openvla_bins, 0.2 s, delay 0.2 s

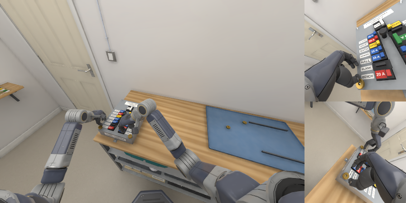R -139 173 596, -1 73 68, -98 -13 13, 35, tips 15 22 124, 24 72 125, 6 72 125, -10 40 66, -22 39 60. L -346 142 704, -1 73 69, 4 69 -73, 25, tips 11 -32 122, 24 -71 125, 6 -72 125, -10 -40 66, -21 -39 59. Base. Head -3 43. Camera 672, 0 -73 -68

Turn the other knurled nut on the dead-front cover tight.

128 128 128 128 128 128 92 128 128 128 128 128 128 128 128 128 128 128 128 128 128 128 124 133 124 128 128 128 91 128 131 128 128 128 128 128 128 128 128 128 128 128 128 128 128 128 128 128 128
